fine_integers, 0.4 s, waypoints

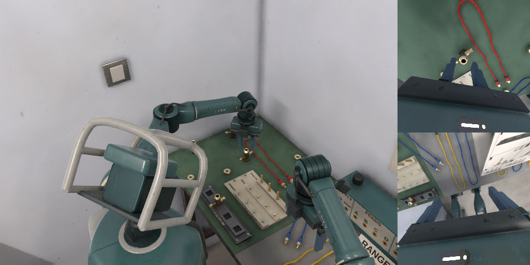R 413 -51 267, 0 0 -100, 0 -100 0, 110. L 535 474 80, 0 1 -100, 72 -70 0, 36. Base. Camera -5 -517 1096, 26 73 -64, 92 -39 -8
41311,-5103,26734,-31409,6,-6,11000,53515,47373,8023,-28903,-12175,-20,3567,0,0,0

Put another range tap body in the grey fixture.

41325,-5101,26725,-31410,8,-2,11000,53542,47449,6465,-28941,-12187,-22,3567,1,0,0
